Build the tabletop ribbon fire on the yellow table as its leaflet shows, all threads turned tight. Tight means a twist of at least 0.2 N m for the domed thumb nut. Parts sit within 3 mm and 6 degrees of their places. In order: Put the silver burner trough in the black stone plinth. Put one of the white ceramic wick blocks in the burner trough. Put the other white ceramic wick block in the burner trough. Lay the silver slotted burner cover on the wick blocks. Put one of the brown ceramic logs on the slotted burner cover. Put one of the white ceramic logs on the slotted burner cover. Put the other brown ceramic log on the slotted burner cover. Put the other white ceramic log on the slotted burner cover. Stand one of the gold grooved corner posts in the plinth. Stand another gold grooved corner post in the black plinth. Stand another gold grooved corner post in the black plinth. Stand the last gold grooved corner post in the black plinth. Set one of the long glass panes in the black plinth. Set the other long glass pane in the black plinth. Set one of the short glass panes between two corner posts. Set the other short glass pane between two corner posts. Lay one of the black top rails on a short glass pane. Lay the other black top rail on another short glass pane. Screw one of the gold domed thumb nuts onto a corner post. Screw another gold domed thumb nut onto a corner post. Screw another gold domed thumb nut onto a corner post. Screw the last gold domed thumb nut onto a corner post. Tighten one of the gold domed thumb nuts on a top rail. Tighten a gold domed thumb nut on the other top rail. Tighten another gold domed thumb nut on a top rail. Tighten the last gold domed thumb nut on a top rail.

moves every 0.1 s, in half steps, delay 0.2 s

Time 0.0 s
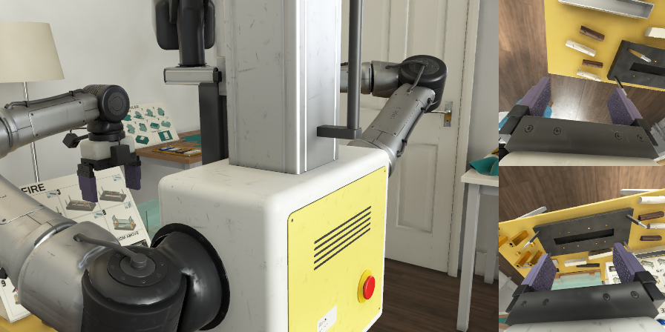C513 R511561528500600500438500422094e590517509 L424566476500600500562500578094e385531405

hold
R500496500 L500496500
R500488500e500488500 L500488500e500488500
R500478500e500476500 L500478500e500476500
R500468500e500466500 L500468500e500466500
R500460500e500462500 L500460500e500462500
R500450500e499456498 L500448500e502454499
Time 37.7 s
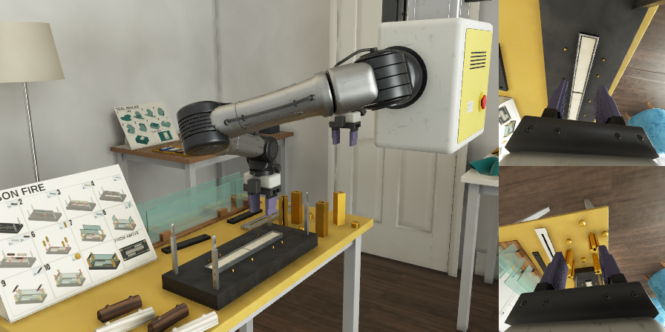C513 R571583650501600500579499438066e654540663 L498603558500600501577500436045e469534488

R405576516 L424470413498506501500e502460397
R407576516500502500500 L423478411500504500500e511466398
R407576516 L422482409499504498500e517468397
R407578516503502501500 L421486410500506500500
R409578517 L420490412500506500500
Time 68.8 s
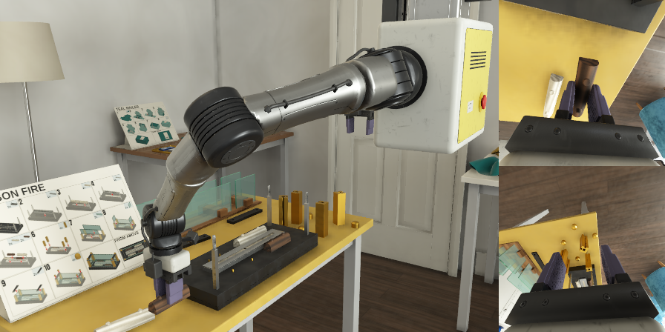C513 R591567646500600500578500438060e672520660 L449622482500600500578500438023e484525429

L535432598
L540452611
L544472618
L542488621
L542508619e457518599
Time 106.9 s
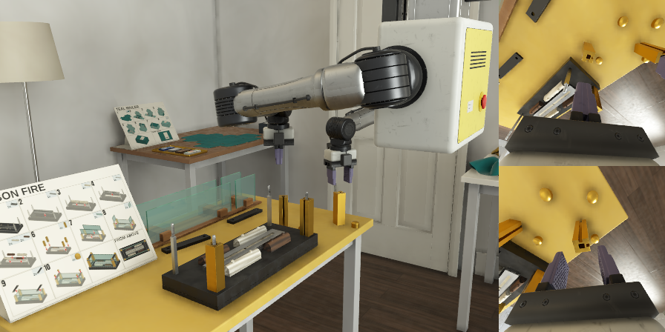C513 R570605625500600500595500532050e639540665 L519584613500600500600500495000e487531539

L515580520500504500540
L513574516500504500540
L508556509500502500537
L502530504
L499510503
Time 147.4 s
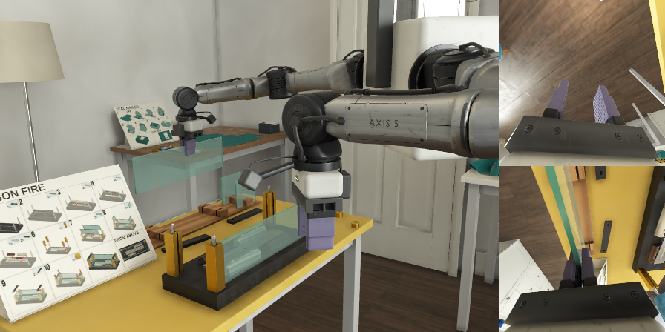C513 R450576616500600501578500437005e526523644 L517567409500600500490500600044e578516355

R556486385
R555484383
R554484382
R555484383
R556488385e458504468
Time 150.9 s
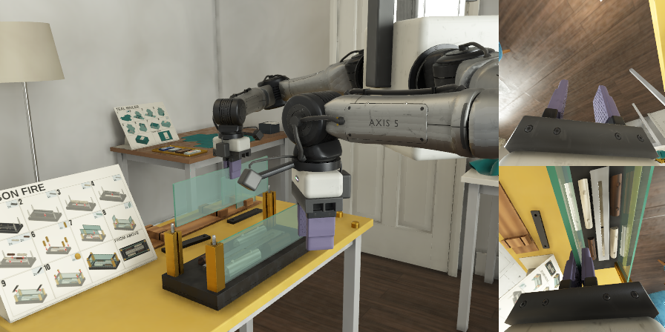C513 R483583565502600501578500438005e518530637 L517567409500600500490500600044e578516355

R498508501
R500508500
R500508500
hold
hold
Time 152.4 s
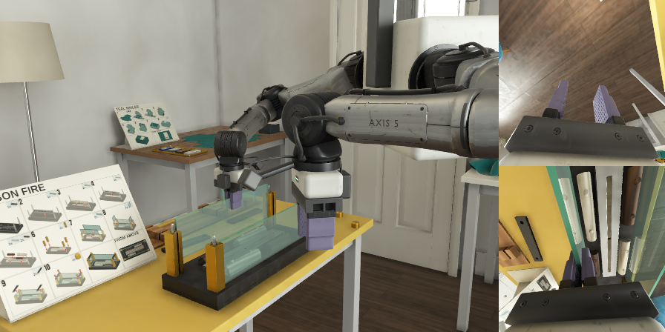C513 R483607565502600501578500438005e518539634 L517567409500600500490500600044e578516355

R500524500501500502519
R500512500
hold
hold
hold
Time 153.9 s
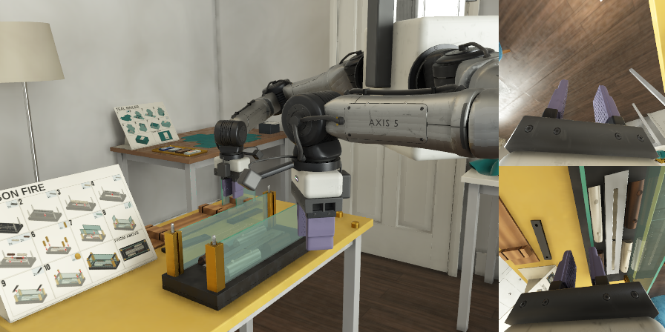C513 R482596578501600502578501438024e526531643 L516567409500600500490500600044e578516355

R493508627
R493510627498500501500
R494510629
R495510628
R493510627
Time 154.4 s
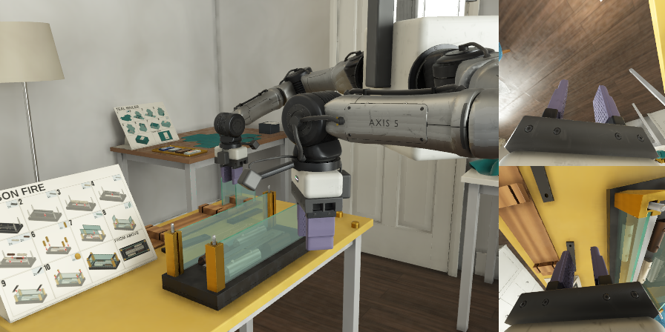C513 R481597612501600501578500438030e545523653 L517567409500600500490500600044e578516355

R493510627
R495510626
R495510626
R493510627
R493510627
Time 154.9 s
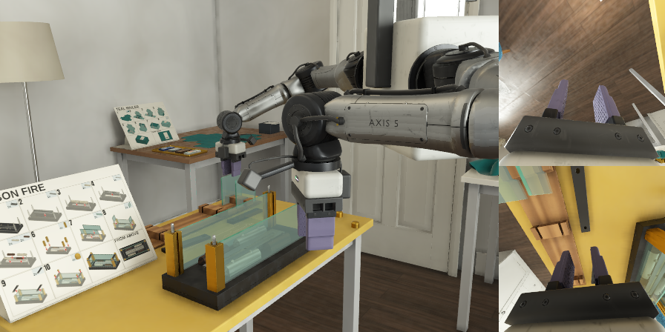C513 R479600650501600500578500438030e553520656 L517567409500600500490500600044e578516355

R494510624
R493510622e475510491
R493510616500500500500e461516486
R492506595
R496506567501500502500
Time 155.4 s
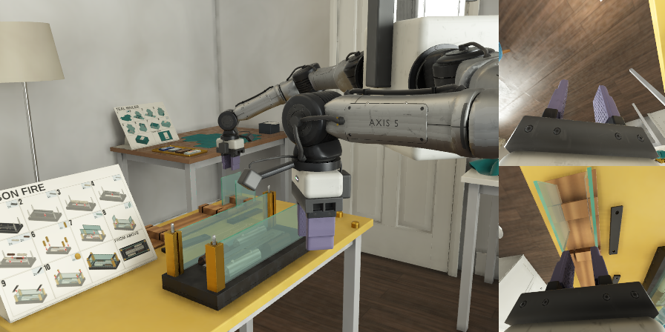C513 R478602680501600500578499438030e547523654 L517567409500600500490500600044e578516355

R497504534
hold
hold
R500502500
hold
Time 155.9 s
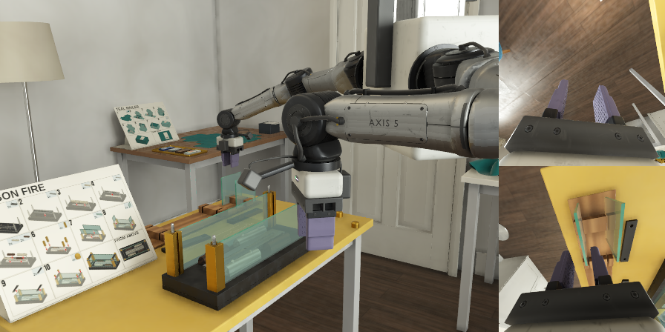C513 R477603690500600500578500438030e543526652 L517567409500600500490500600044e578516355

hold
R500524500
R502548499
R502562499
R500562500499500498470
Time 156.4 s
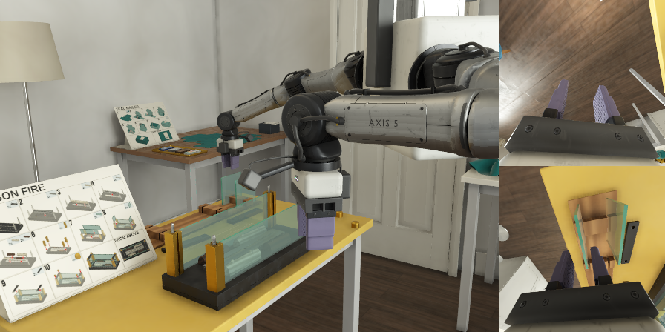C513 R477608690500600500578500438030e541528651 L517567409500600500490500600044e578516355

R500544500
R500522500
R501508502
hold
hold
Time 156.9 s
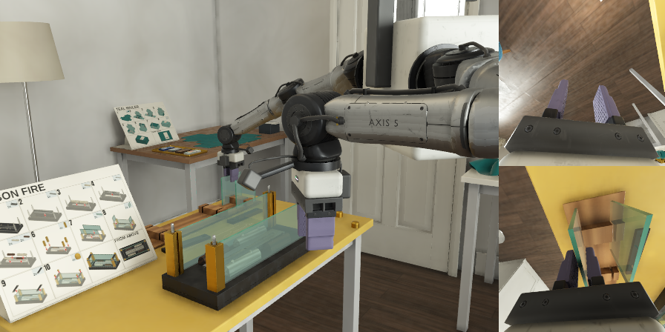C513 R478618690501600500578499438005e537535648 L517567409500600500490500600044e578516355

hold
R500472500
R500442500
R500412500
R498394490500498500500
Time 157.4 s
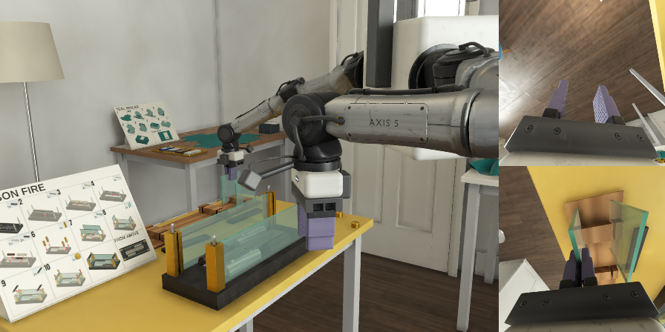C513 R478613690501600500578500438005e539531650 L517567409500600500490500600044e578516355

R496392465500492500500
R492406436498484501500
R491436406498476501500
R489462387500472500500
R489478377500470500500
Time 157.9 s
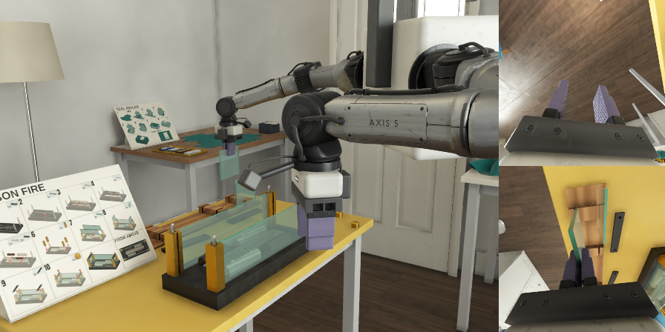C513 R476587674500600501586500449005e552518656 L517567409500600500490500600044e578516355

R488484375497470499500
R486488375497468499500
R486488374497468499500
R486488374498470501500e469504494
R486488375500470500500
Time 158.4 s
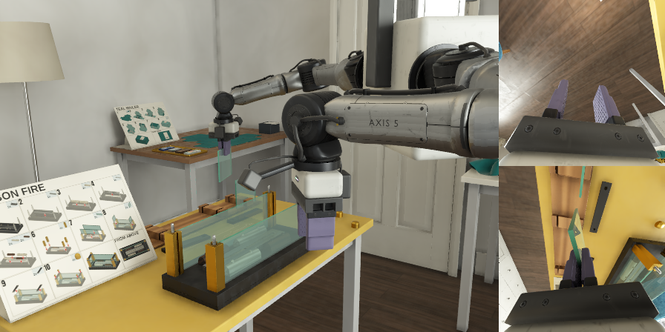C513 R473583644500600500596500473005e552518656 L517567409500600500490500600044e578516355

R487486377500468500500
R489488377499468498500
R489488377497470499500
R487486377498470501500
R487486377500470500500e431508466
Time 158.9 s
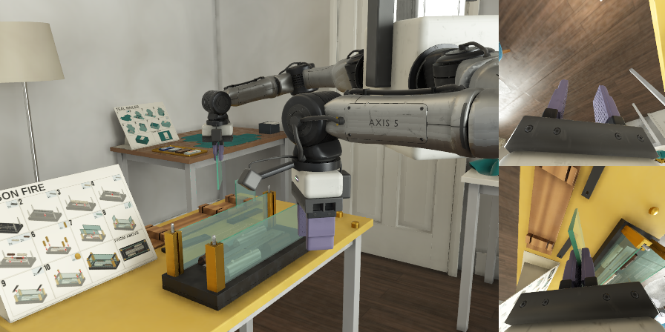C513 R469579607500600500600500504005e539521651 L517567409500600500490500600044e578516355

R487486377500470500500e426512458
R487486377500470500500e423512450
R489488377500470500500
R489486377498470501500
R487486377498470501500
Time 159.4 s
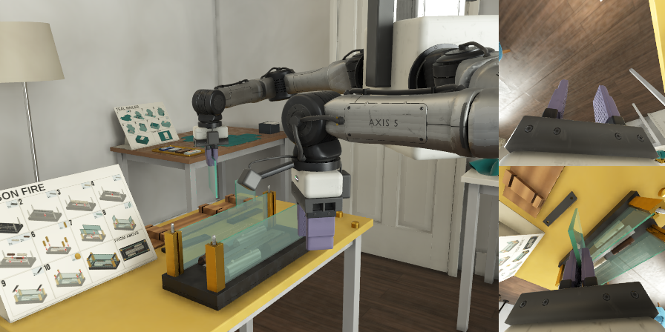C513 R466576577500600501596500529005e519525639 L517567409500600500490500600044e578516355

R487486377500468500500
R488486379500468500500
R487486377500470500500e431500410
R488484379500470500500e435494404
R489486377500470500500e442496399
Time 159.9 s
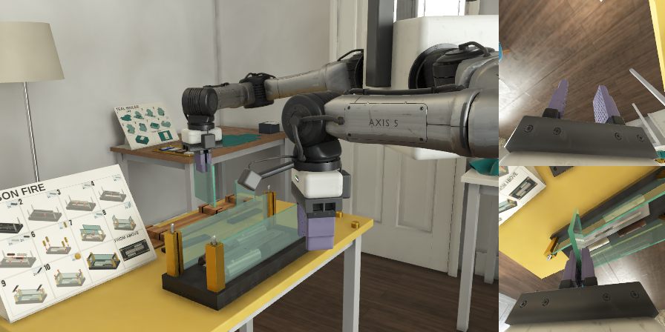C513 R463573544500600501583500555005e499527617 L517567409500600500490500600044e578516355

R490490378498470501500e451502395
R490504383498472501500e460506395
R491524395500474500500e470512404
R495542431500482500500e485522433
R497548467498492501500e497526467
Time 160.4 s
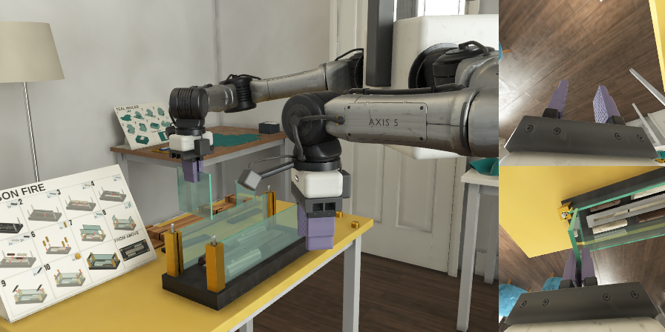C513 R460574510500600501564500577005e486528589 L517567409500600500490500600044e578516355

R499534492e501514493
R497512499e500506496
R498500501500500500500
hold
hold
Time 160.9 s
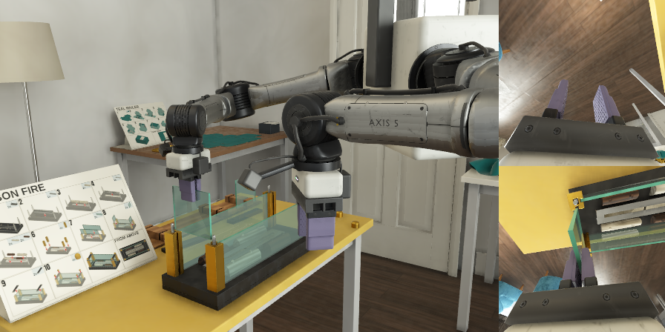C513 R459580507500600500562500578005e486532585 L517567409500600500490500600044e578516355

hold
hold
R499498503
hold
hold
hold
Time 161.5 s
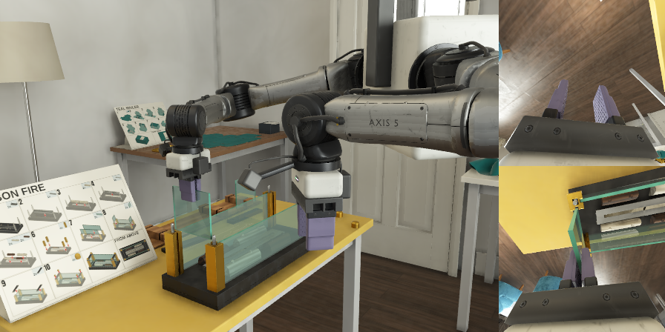C513 R459580508500600500562500578005e486532585 L517567409500600500490500600044e578516355

R499500498
R499504498
R498508501
R498510501500498500500
R500510500
R500510500
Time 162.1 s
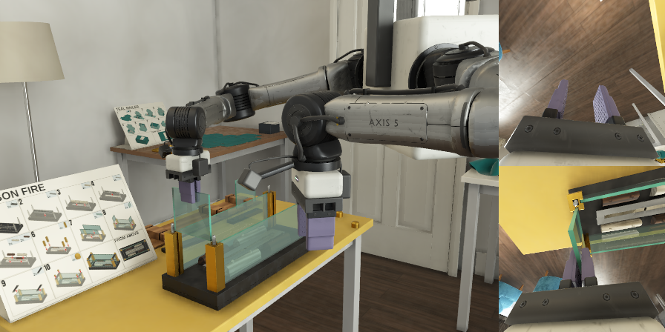C513 R459582508500600500562500579005e486532585 L517567409500600500490500600044e578516355

R500510500
R500510500
R500508500
hold
hold
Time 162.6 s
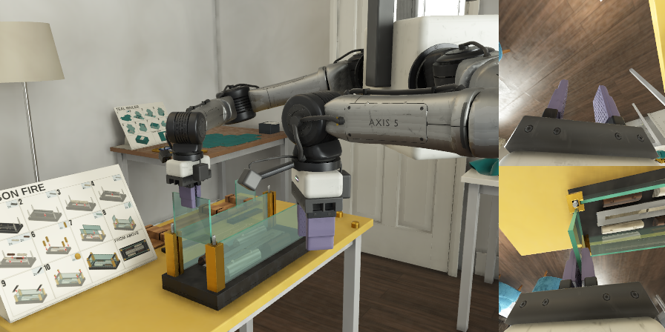C513 R459584508500600500562500579005e486534585 L517567409500600500490500600044e578516355

R500502500
R500518500
R500538500
R500552500
R500560500
R500564500
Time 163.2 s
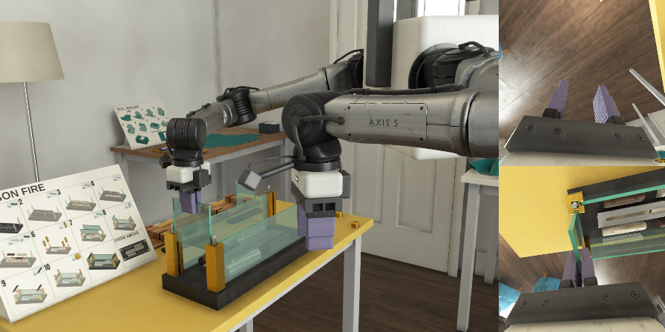C513 R459590508500600500562500579005e487538584 L517567409500600500490500600044e578516355

R500562500
R500552500
R500540500e503514492
R500530500
R500522500500502500519
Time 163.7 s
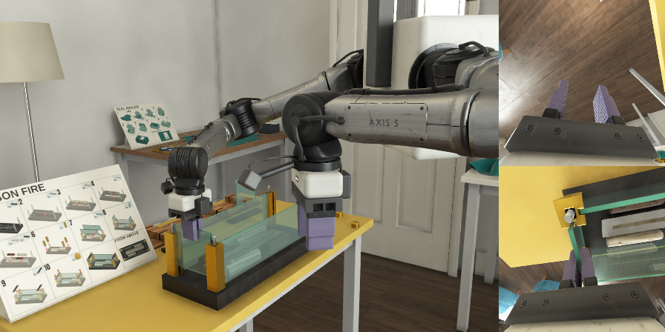C513 R459606508500600500562500579005e489545582 L517567409500600500490500600044e578516355

R500512500
R500504500500500500500
hold
hold
hold
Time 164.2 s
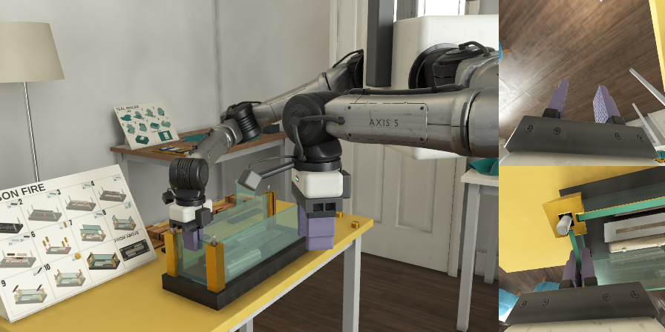C513 R459610508500600500562500578013e489546582 L517567409500600500490500600044e578516355

hold
hold
hold
hold
R500480500
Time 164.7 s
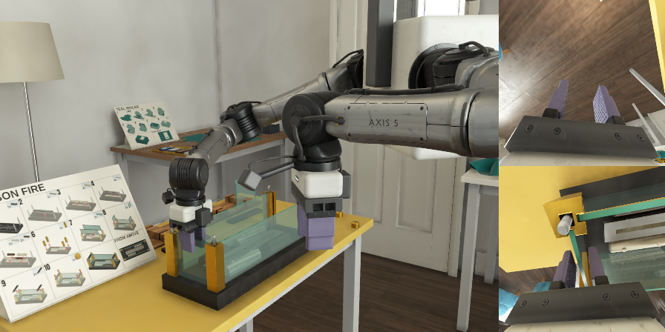C513 R459610508500600500562500578024e489546582 L517567409500600500490500600044e578516355

R500458500
R498436501
R498428501
R500434500
R500450500
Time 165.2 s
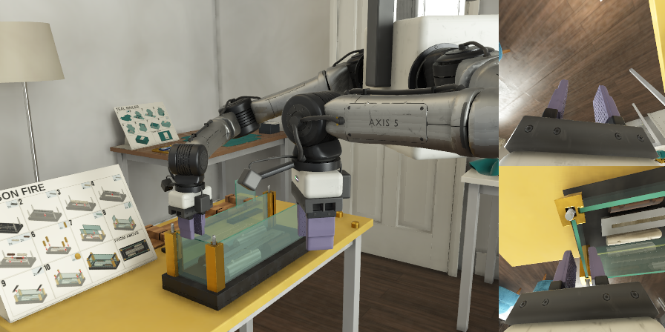C513 R459596508500600500562500578024e488541584 L517567409500600500490500600044e578516355

R500474500
R500492500
hold
hold
R500500500
B500500499
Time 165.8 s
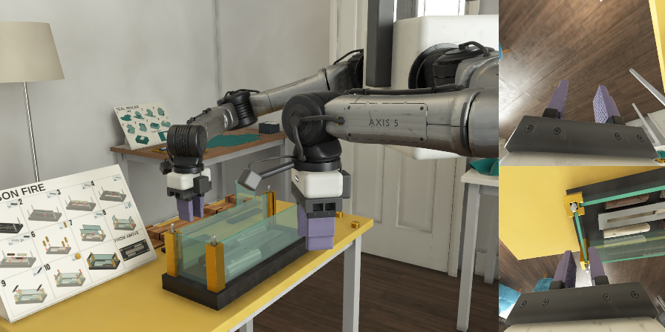C513 R459591508500600500562500578024e487538584 L517567409500600500490500600044e578516355

B501501491
B503503476
B505505460
B506507446
B507509437
B508510432
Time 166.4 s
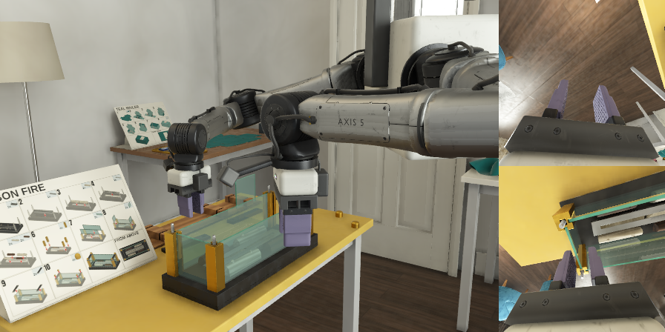C513 R458591523500600500572500569024e494538593 L502567418500600500504500600044e560516355

B507510432
B506509437
B505508447
B503507459
B501504475
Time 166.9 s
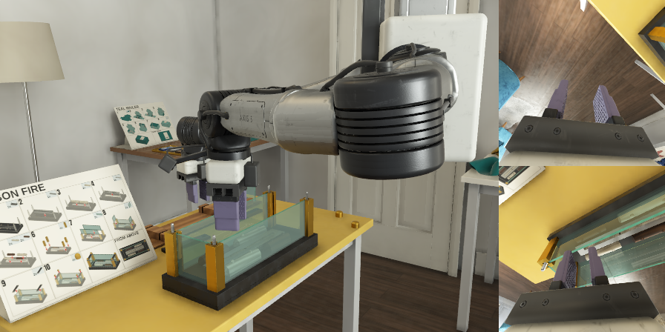C513 R462591548500600500586500551024e514538609 L480567435500600500527500596044e521516362

hold
hold
hold
hold
hold
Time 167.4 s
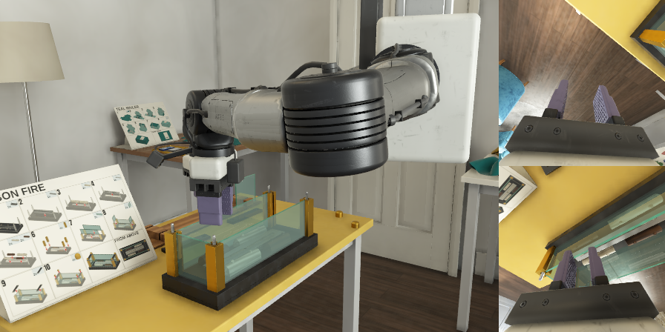C513 R463591551500600500587500549024e518538611 L479567438500600500529500596044e514516364

R506502526500506500506
R512504554500514500500
R518508584500522500500
R521510602500528500500
R524512614500530500500
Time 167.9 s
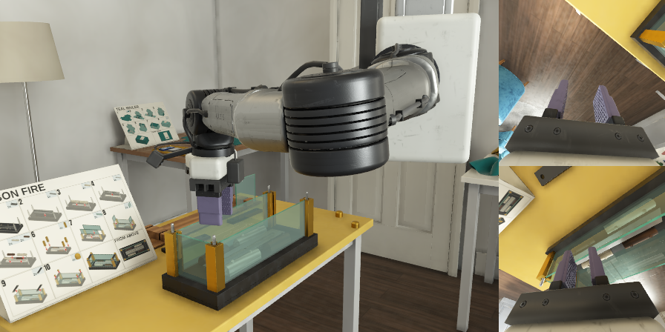C513 R465592561500600500592500540026e524538618 L479567438500600500529500596044e515516364

R526512619500532500500
R527512621500532500500e566492559
R526512619500532500500e566490553
R525512622500532500500e563488547
R525510622500532500500
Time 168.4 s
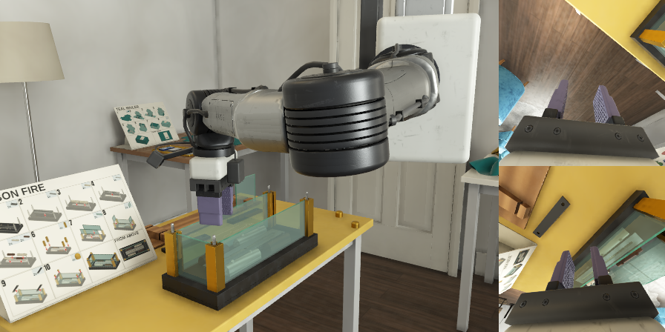C513 R473596596499600500600501509030e542537634 L479567438500600501529500596044e515516364

R525510622500532500500
R526512619500530500500
R525512620502530499500
R525512620502532499500
R525510620500532500500
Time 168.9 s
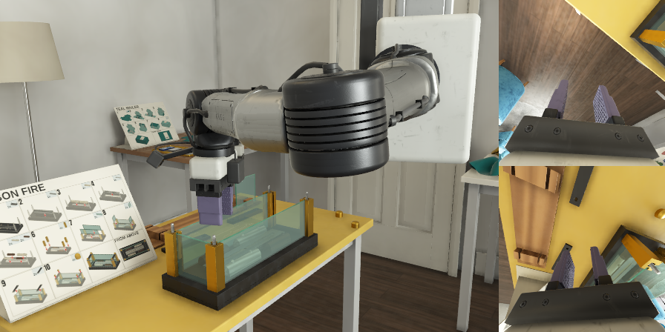C513 R480598626500600500598500482030e558535643 L479567438500600500529500596044e515516364

R526510619500532500500e530490514
R526512619500532500500e519490509
R525510620500532500500
R523510616500530500500
R524510609502528499500
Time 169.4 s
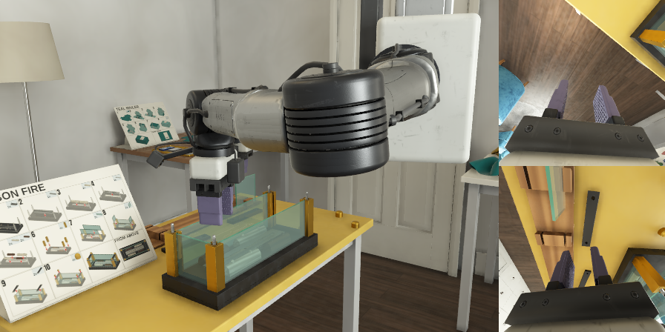C513 R487601658500600499589500454030e565533646 L479567438500600500529500596044e514516364

R520508589502524499500
R512506564503518501500
R504504531
R501502508500502500500
hold
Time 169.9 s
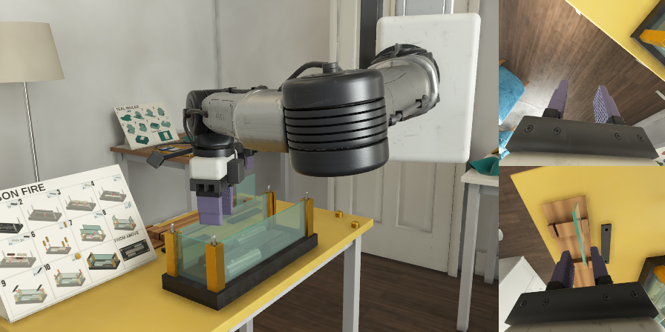C513 R491603679500600500578500438030e563535645 L479567438500600500529500596044e514516364

hold
hold
hold
R497500499
hold
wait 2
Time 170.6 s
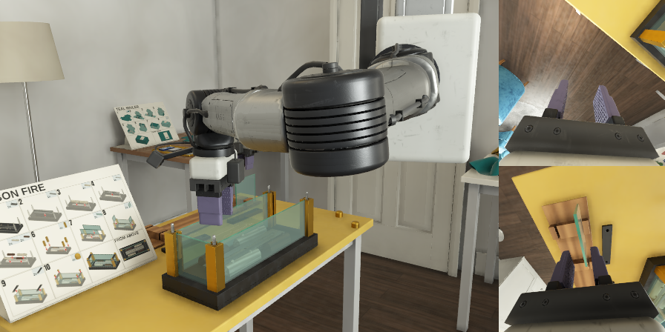C513 R491603679500600500578500438030e562535645 L479567438500600500529500596044e514516364

R502522499
R500548500
R499564498
R499562498500500500470
R500544500
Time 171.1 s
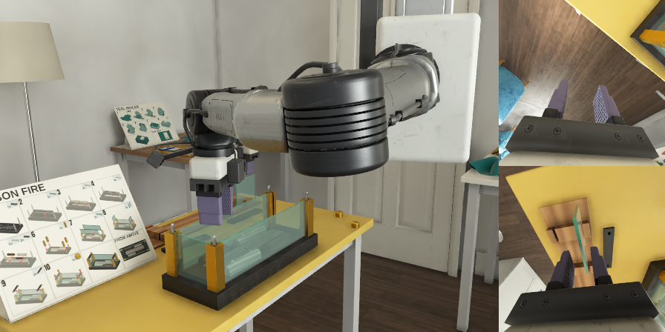C513 R491614679500600500578500438030e559539643 L479567437500600500529500596044e514516364

R500524500
hold
hold
hold
hold
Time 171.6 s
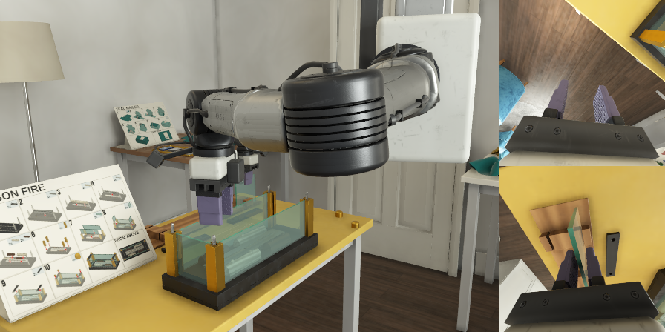C513 R491618679500600500578500438009e557543641 L479567438500600500529500596044e514516364

hold
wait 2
R500472500
R501442497500502500500e526462521
R505410487500508500500
R513396469500518500500
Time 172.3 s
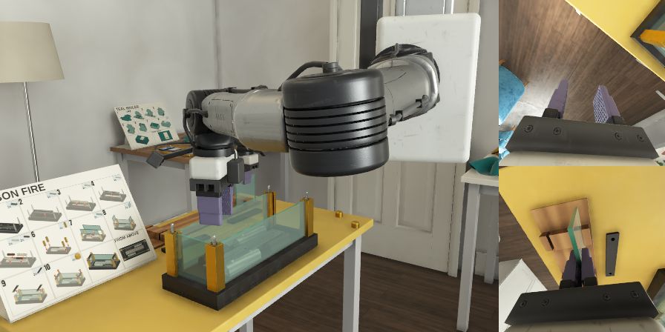C513 R491612678500600500578500437005e560539643 L479567437500600500529500596044e514516364

R522402439500530500500
R530420411498544501500
R537440393498552501500
R540452385497556499500
R541458381497558499500
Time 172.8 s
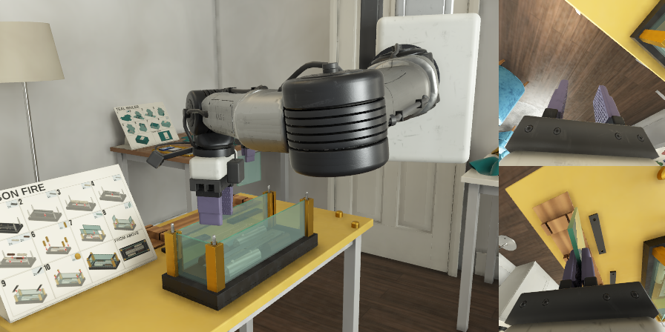C513 R497591663499600501558501419005e578528650 L479567438500600500529500596044e514516364

R541460381499560498500e535480507
R541460381500560500500e521482504
R541460381498560501500e512488502
R541460381497560499500
R541460381497558499500
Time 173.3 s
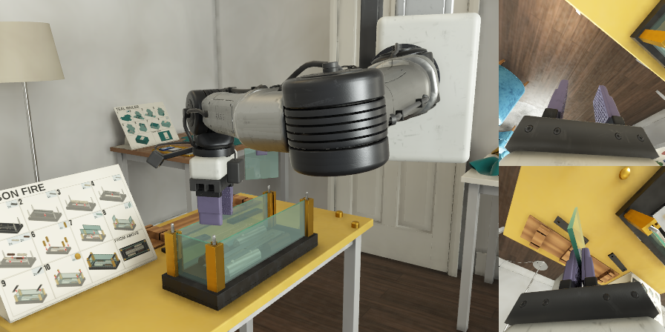C513 R509579629500600501502501400005e586523652 L479567438500600500529500596044e514516364

R538460380498558501500
R540466379500558500500
R539492386499556498500
R533522399497550499500
R522546434497534499500
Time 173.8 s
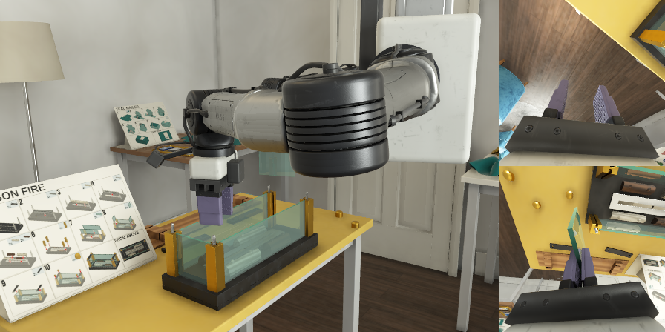C513 R519571597500600501451501413005e580525651 L479567438500600500529500596044e514516364

R511552469500516500500
R502536490500504500500
hold
hold
hold
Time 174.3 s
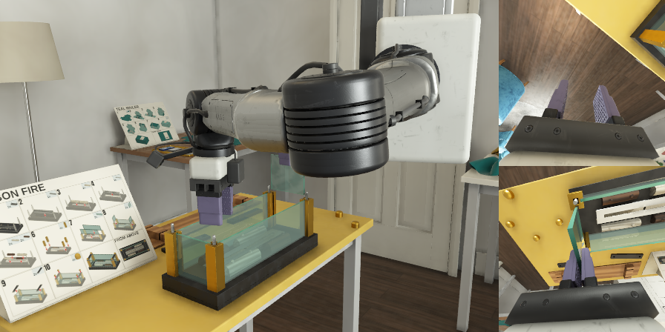C513 R522580588500600500438500422005e576531650 L479567438500600500529500596044e514516364

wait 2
R501502502
R501506502e501492502
R501510502e503496503
R501510502
R500512500
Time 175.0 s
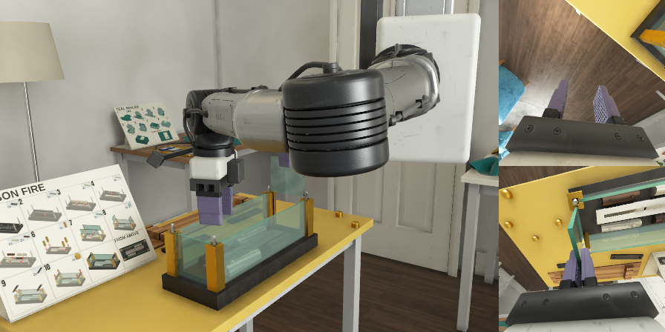C513 R522581588500600500438500422005e576530650 L479567438500600500529500596044e514516364

R500510500
R500510500
R500506500
hold
hold
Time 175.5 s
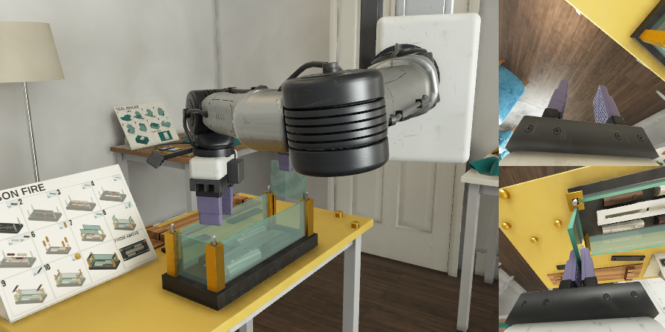C513 R523584588500600500438500422005e576531649 L479567438500600500529500596044e514516364

R500518500
R500540500
R500556500
R500560500
R500562500
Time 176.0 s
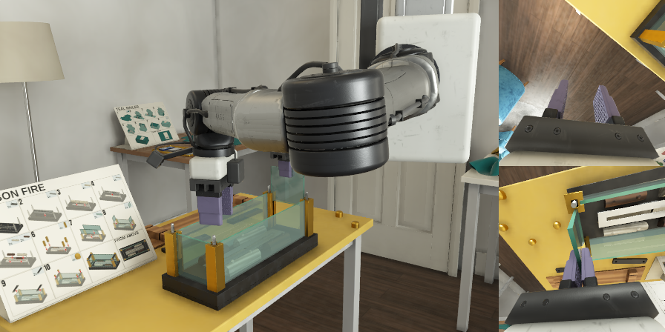C513 R522593588500600500438500422005e576535649 L479567438500600500529500596044e514516364

R500562500498502501500
R500552500
R500540500
R500530500
R500524500500500500519
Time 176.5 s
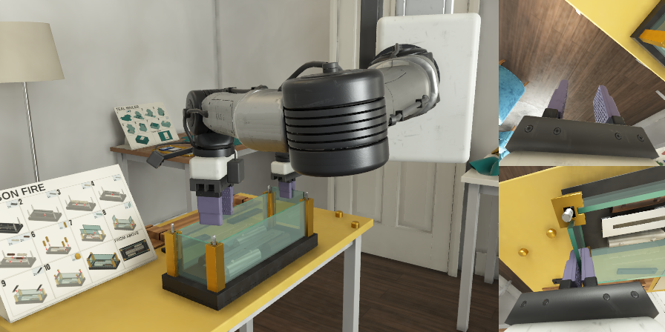C513 R522607588500600499437500422005e576541647 L479567438500600500529500596044e514516364

R500512500
hold
hold
hold
hold
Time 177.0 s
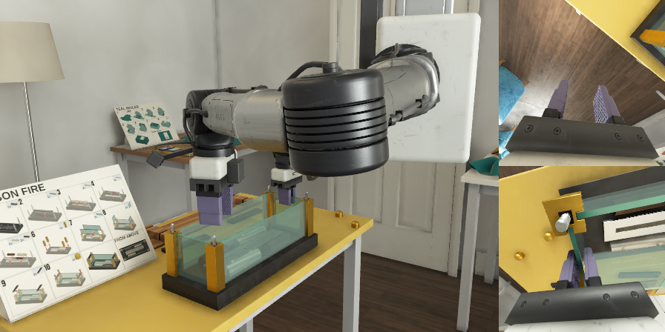C513 R522610588500600500437500422021e576543646 L479567438500600500529500596044e514516364

hold
hold
R499476503500498500500e498482505
R495450509500494500524
R485428526500482500500
R476422545500468500500
